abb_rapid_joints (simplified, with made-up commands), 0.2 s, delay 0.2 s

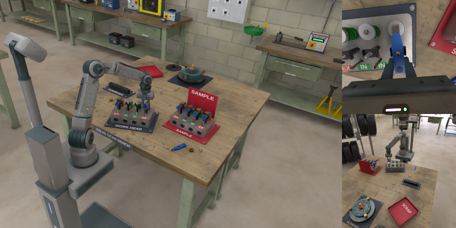R joints -24 28 -43 97 24 62 -49, 572 -60 1113, 4 2 -100, 39 -92 0, 24. Torso joints 590. Base. Camera -642 -957 2050, 73 41 -55, 53 -85 6
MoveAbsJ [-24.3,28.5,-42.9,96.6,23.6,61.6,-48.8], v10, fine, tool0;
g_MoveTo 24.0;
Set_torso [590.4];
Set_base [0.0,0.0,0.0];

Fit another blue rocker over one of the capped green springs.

g_MoveTo 35.0;
